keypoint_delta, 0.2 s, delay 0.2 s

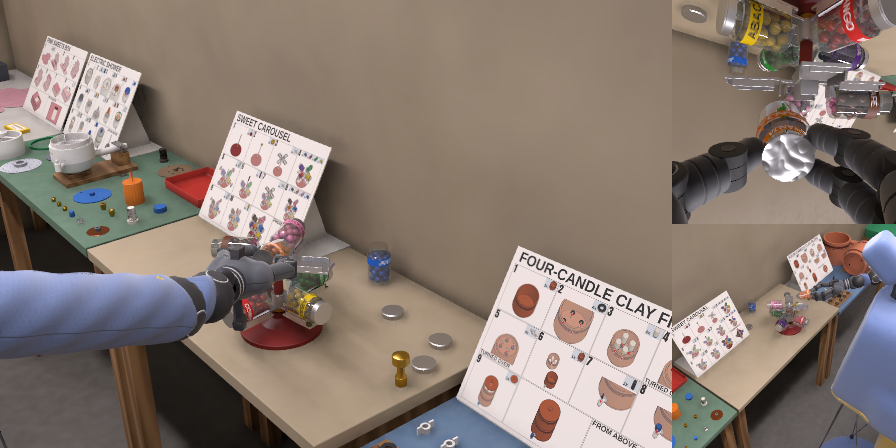R -159 669 1339, 22 26 94, -97 -1 23, 30, tips 0 -26 175, 15 27 179, -15 27 178. Base. Camera 899, -2 41 91, 100 5 0

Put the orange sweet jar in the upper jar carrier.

R471562516483439513512440505t500525490i500476491m500477491 B500500499
